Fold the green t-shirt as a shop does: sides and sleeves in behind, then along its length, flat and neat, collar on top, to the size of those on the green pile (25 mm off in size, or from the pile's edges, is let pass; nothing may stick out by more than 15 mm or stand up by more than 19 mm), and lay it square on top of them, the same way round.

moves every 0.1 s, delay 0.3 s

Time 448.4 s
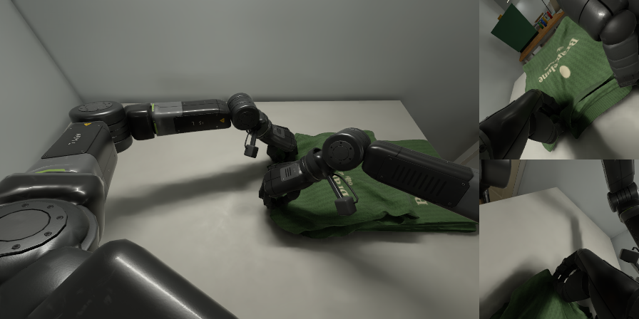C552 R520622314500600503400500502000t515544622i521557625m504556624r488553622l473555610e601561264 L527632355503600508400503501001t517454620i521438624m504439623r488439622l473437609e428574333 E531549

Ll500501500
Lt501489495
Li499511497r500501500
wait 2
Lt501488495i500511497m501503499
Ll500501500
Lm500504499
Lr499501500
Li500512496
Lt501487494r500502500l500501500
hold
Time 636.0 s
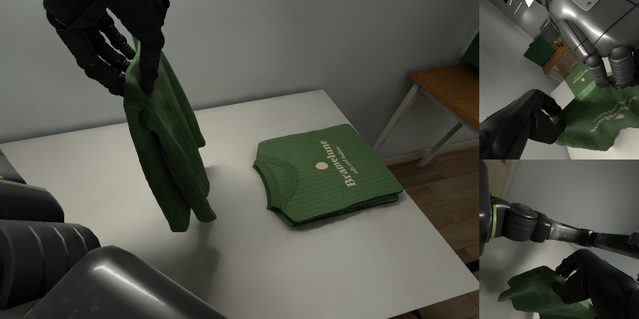C552 R471531304498599511403500478003t515539623i522557625m504556625r487552622l472552610e562507275 L462531342497599515403500477002t516458622i521440625m504442625r487445621l472443609e392538310 E529549

hold
hold
hold
hold
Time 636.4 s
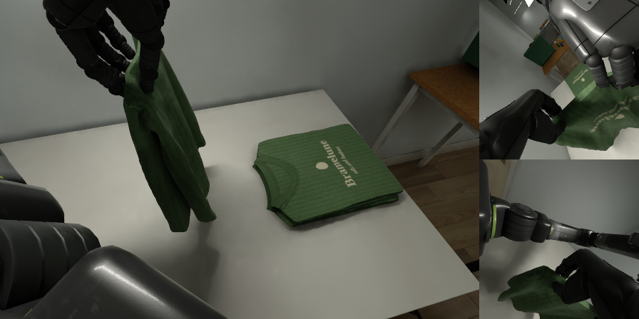C552 R471531304498599511403500478003t515539623i522557625m504556625r487552622l472552610e562507275 L462531342497599515403500477002t516458622i521440625m504442625r487445621l472443609e392538310 E529549

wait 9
R503499499 L503499499
R506500500e501496498 L506500500
R509500501e504494496 L509500501
R512500502499500500500e506495496 L512500502
R514501502e507495496 L514501502501500500500
R517502503e509493494 L516501503
R518501503e509492493 L517501503
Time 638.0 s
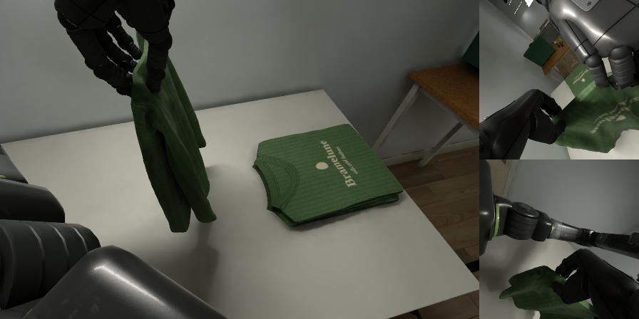C552 R473531304498599511403500477003t515539623i522557625m504556625r487552622l472552610e563505274 L464532342497599515403500477002t516458622i521440625m504442625r487445621l472443609e392538311 E529549

R518501503499500500500e508493493 L518501503501500500500
R517502503e508497496 L518501503
R517502503499500500500e509501498 L517501503
R517501503 L517501503501500500500
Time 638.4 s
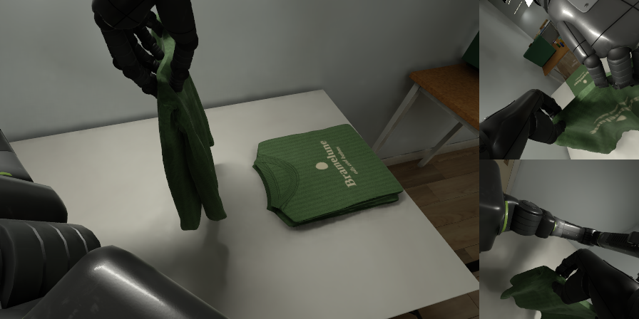C552 R480532306498599510403500477003t515539623i522557625m504556625r487552622l472552610e569502270 L471533344497599516403500477002t516458622i521440625m504442625r487445621l472443609e396536315 E529549

R518501503499500499500 L517502503
R518501503 L518501502
R518502503499500500500 L518501502501499500500
R518502502 L517501503
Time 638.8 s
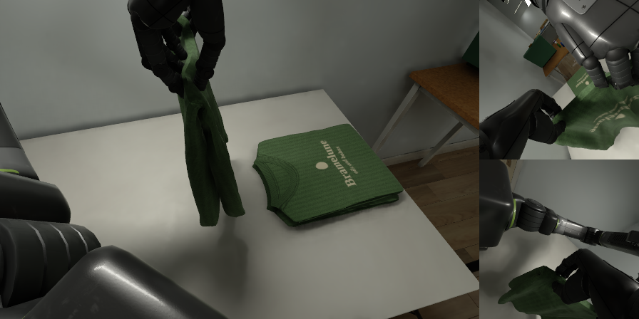C552 R487533307498600509403500477003t515539623i522557625m504556625r487552622l472552610e573503270 L478534346497598517403500477002t516458622i521440625m504442625r487445621l472443609e400535318 E529549

R517501502499500500500 L517501503501500501500
R517501502 L517501502
R517501503499500499500 L517501502501500500500
R517501503 L517501502
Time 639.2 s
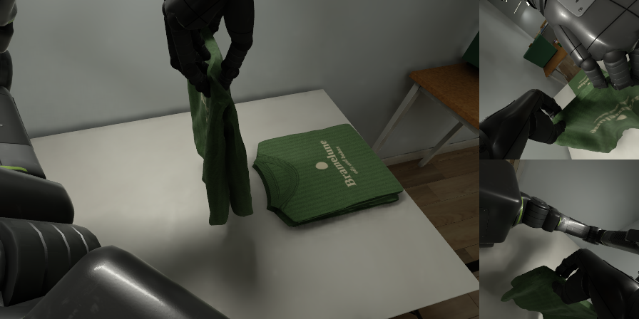C552 R494535309498600507403500477003t515539623i522557625m504556625r487552622l472552610e578505269 L485535348496598518403500477002t516458622i521440625m504442625r487445621l472443609e404534321 E529549

R517501503499499500500 L517501502501500500500
R515501502 L515501502
R513501501 L512500502
R510500500 L509499500
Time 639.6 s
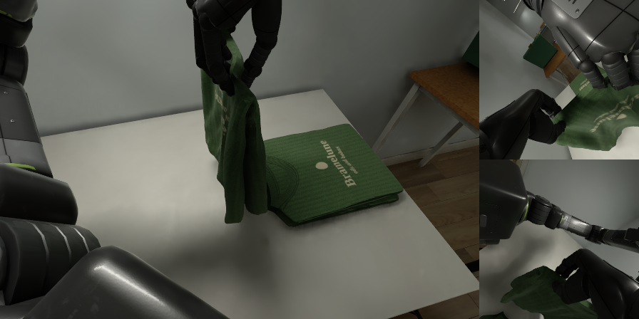C552 R501536311499600506403500477003t515539623i522557625m504556625r487552622l472552610e581508269 L491536349496598519403500477002t516458622i521440625m504442625r487445621l472443609e409533324 E529549

R506500499 L507499499501500500500
R503499499
hold
hold
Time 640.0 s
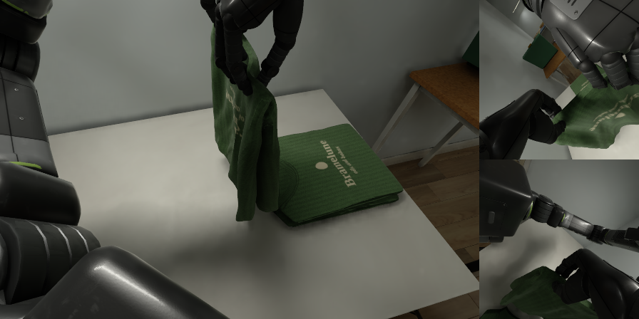C552 R505536312498600505403500476003t515539623i522557625m504556625r487552622l472552610e584509269 L495536350495598519403500477002t516458622i521440625m504442625r487445621l472443609e412532326 E529549

hold
hold
hold
hold
